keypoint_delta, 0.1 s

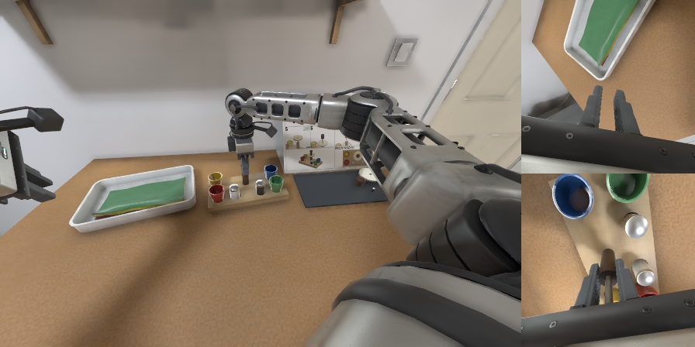R -51 337 463, 0 100 0, 19 0 -98, 22. L -389 211 228, -29 87 41, 50 50 -70, 18. Base. Head -35 38. Camera 432, 0 61 79, 100 0 0

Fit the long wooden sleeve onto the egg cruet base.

R500503500501500495499500505 B500500500
